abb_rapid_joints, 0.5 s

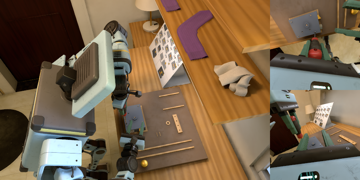R joints 93 71 -78 144 -141 2 -145, 388 -79 206, 33 94 -6, 94 -33 0, 46. L joints 152 16 -94 118 120 -81 72, 333 10 218, -1 1 -100, -43 -90 0, 33. Torso joints 359. Base. Camera 370 -632 1152, 3 63 -78, 99 -14 -7
T_ROB_R: MoveAbsJ [92.8,71.0,-77.9,143.7,-141.2,2.4,-145.2], vmax, fine, tool0;
T_ROB_R: g_MoveTo 46.3;
T_ROB_L: MoveAbsJ [152.3,15.9,-94.2,117.7,120.1,-81.0,72.4], vmax, fine, tool0;
T_ROB_L: g_MoveTo 32.6;
Set_torso [359.4];
Set_base [0.0,0.0,0.0];

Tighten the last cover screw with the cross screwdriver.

T_ROB_R: MoveAbsJ [93.1,71.0,-78.0,143.7,-141.1,2.4,-145.2], vmax, fine, tool0;
T_ROB_L: MoveAbsJ [156.7,15.4,-99.0,118.1,122.5,-76.2,105.9], vmax, fine, tool0;
T_ROB_L: g_MoveTo 20.1;
